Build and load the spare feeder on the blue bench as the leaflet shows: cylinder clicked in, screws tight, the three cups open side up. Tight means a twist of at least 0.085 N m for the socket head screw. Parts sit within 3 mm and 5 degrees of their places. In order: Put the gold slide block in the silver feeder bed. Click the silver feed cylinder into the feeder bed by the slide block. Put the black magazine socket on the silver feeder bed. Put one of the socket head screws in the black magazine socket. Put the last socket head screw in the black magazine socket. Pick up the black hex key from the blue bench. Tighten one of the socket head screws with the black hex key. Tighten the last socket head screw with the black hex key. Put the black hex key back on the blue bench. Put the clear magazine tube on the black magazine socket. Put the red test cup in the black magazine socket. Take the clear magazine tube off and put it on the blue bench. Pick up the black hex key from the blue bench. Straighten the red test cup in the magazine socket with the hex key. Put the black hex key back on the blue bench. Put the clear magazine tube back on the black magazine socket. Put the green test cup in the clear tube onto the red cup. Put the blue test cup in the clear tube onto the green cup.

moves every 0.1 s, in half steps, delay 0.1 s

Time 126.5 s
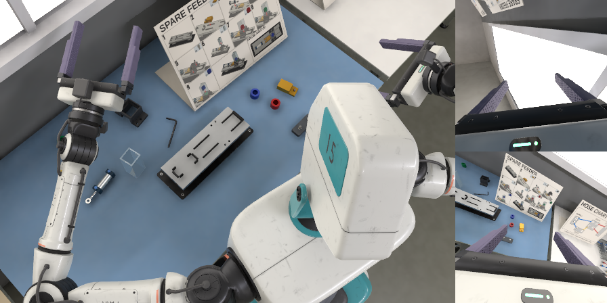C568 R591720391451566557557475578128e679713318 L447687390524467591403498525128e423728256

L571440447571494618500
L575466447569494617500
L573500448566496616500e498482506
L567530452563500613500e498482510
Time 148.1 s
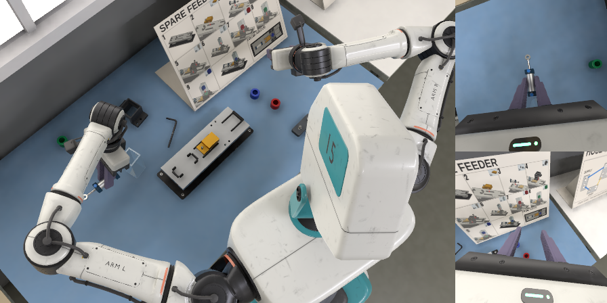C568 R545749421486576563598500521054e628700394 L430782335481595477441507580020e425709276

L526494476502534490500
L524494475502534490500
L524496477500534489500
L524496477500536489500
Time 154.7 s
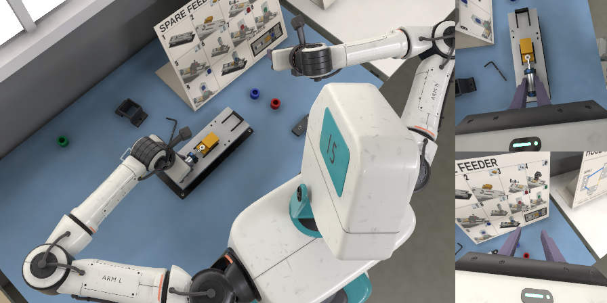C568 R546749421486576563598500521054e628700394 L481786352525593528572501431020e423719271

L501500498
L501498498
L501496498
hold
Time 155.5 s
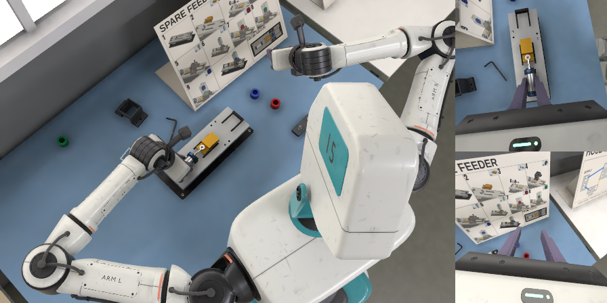C568 R545749421486576563598500521054e628700394 L481785352526593527573500431020e423719271

L501482498
L502482501e500486500
L499484502
L499490502
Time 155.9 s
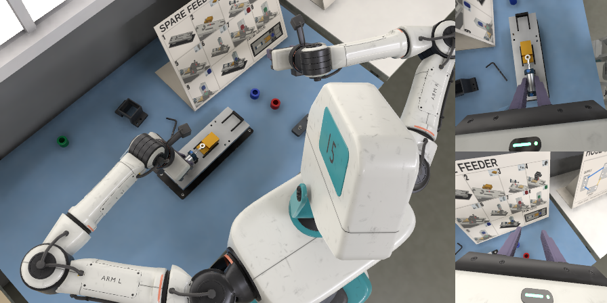C568 R545749421486576563598500521054e628700394 L482782352526593527572500431020e423717271

hold
L500496500
hold
hold
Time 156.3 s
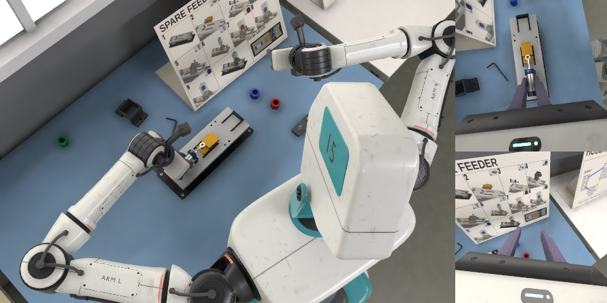C568 R545749421486576563598500521054e628700394 L482781352526593527572500431020e423716271

hold
L500510500
L500518500
L500520500
L500518500
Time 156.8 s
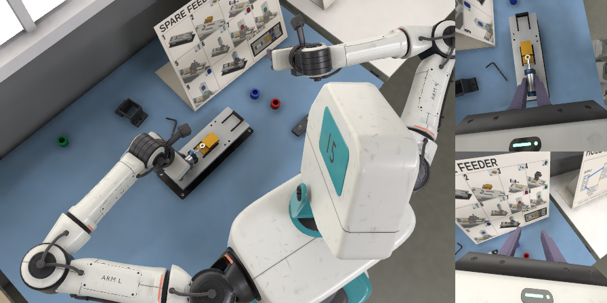C568 R545749421486576563598500521054e628700394 L482784352526593527572500431020e423718271

L500512500
hold
hold
L501506498
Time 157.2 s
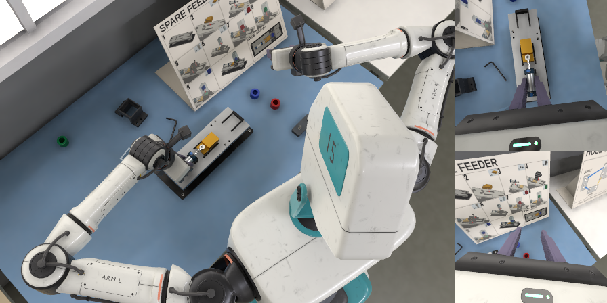C568 R545749421486576563598500521054e628700394 L481786352526593527572500431020e423718271

L501510498
L501512498
L501514498
hold
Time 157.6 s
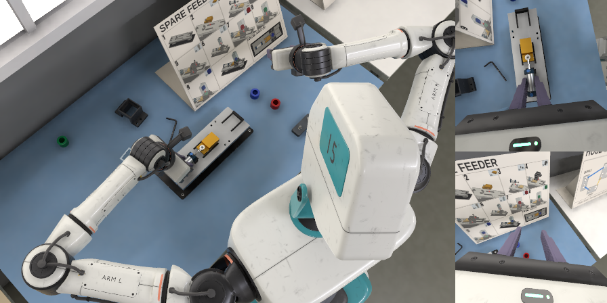C568 R546749421486576563598500521054e628700394 L481786352525593528572501431020e423719271

hold
L501508498
L501504498
L501500498
L501498498
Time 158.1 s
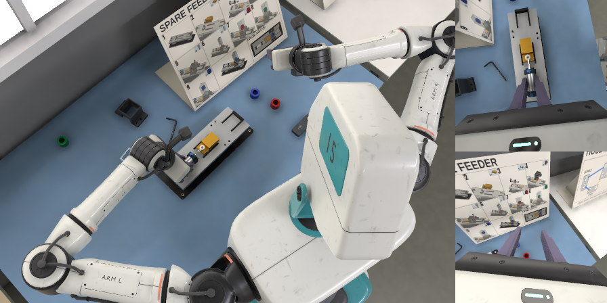C568 R545749421486576563598500521054e628700394 L481786352526593527572500431020e423719271

L501496498
hold
hold
hold
L503492499
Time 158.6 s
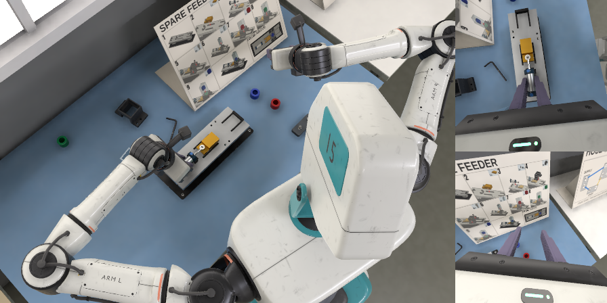C568 R545749421486576563598500521054e628700394 L481786352526593527572500431020e423719271

L503486499
L501482498
L503480499
L499484502
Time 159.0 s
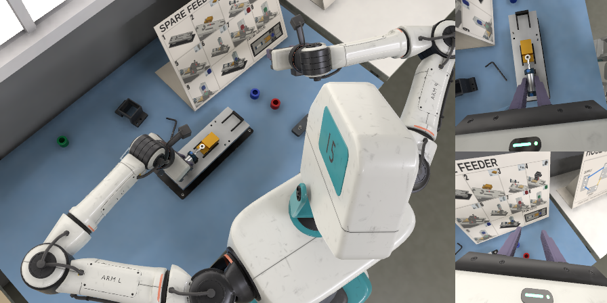C568 R545749421486576563598500521054e628700394 L482783352526593527572500431020e423717271

L499490502
hold
hold
hold
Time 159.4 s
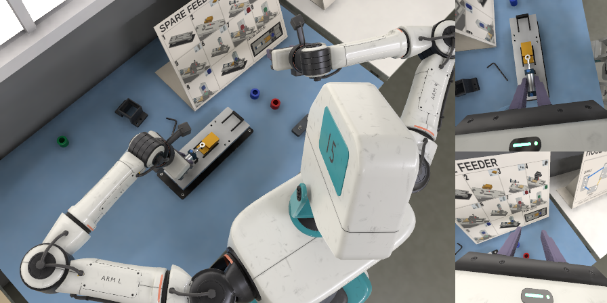C568 R545749421486576563598500521054e628700394 L482781352526593527572500431020e423717271

L500508500
L500518500
L500520500
L500518500
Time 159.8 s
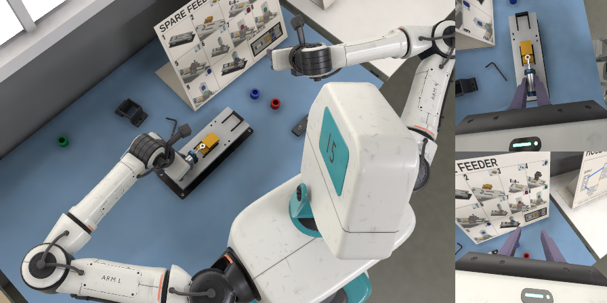C568 R545749421486576563598500521054e628700394 L482784352526593527572500431020e423718271

L501512498
hold
hold
L501506498
L501512498
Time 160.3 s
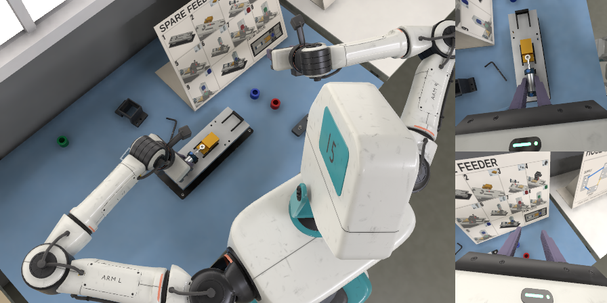C568 R545749421486576563598500521054e628700394 L481786352526593527572500431020e423719271

L501516498
L501518498
hold
hold
